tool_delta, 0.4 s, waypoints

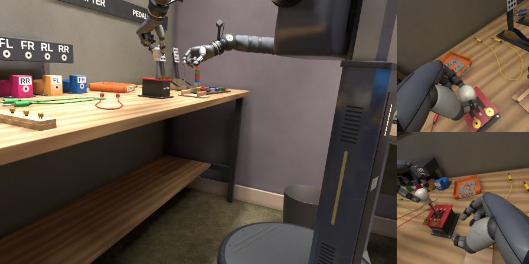R -36 -11 1231, -32 57 -75, -92 0 39, 18, tips 15 24 124, 15 70 125, 7 43 74, -10 40 66, -22 40 59. L -162 -44 1122, 21 94 26, 77 0 -63, 16, tips 24 -25 125, 15 -67 125, 7 -45 63, -10 -43 56, -22 -41 51. Base. Camera 882, 1 22 97, 100 -7 0

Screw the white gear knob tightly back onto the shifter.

R500500500500500500499t500500500i500500500m500500500r500500500l500500500 L503501499499501501503t500503500i500496500m500501500r500500500l500500500 B500500500
